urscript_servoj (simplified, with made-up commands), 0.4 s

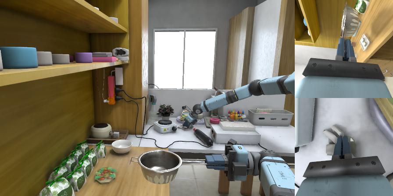R joints 46 74 -71 64 73 -33 -150, 575 -830 17, 47 -28 -84, -51 -86 0, 2. L joints 63 28 -99 124 -29 -105 4, 511 83 214, 100 9 -3, -3 0 -100, 4. Torso joints 267. Camera 596 695 535, 17 -96 -20, -98 -18 0
right: servoj([0.7951, 1.2952, -1.2395, 1.1095, 1.2729, -0.5732, -2.6176])
right: rq_move(250)
left: servoj([1.1077, 0.4848, -1.7341, 2.1725, -0.5076, -1.8264, 0.0735])
left: rq_move(245)
set_torso([0.267])

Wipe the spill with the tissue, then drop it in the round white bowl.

right: servoj([0.7988, 1.2722, -1.2270, 1.0638, 1.3002, -0.5838, -2.6649])
right: rq_move(255)
left: servoj([1.1080, 0.4823, -1.7356, 2.1695, -0.5119, -1.8260, 0.0732])
left: rq_move(255)
